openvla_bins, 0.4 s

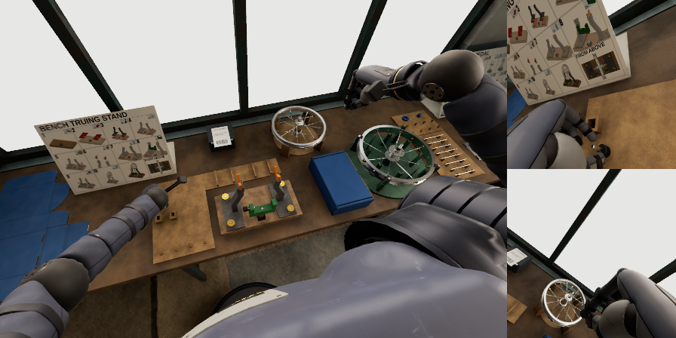R 239 -157 552, -7 37 93, -28 -90 34, 0, tips 10 45 122, 21 48 125, 6 44 68, -10 41 61, -21 40 55. L -355 127 879, 0 55 84, 70 60 -39, 8, tips 15 -31 124, 15 -63 126, 6 -43 74, -10 -40 66, -21 -39 59. Base. Head -27 57. Camera 852, 0 -55 -84

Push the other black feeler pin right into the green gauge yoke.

128 128 128 128 128 128 0 128 128 128 128 128 128 128 128 128 128 128 128 128 128 128 128 128 128 128 128 128 3 128 125 129 129 133 129 128 128 128 128 128 128 128 128 128 128 128 128 128 128
